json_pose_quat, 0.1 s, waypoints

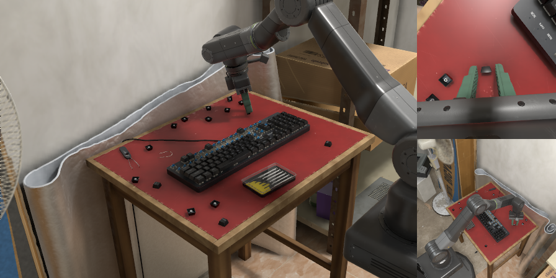R 684 -141 25, -15 -17 -97, -76 65 1, 27. Base. Camera -246 918 710, 63 -60 -49, -71 -71 -5
{"arm": {"position": [0.684, -0.141, 0.025], "rotation": [0.106, 0.415, -0.902, 0.046], "gripper": 0.027}, "base": [0.000, 0.000, 0.000]}

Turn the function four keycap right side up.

{"arm": {"position": [0.681, -0.144, 0.026], "rotation": [-0.037, 0.416, -0.908, -0.019]}}
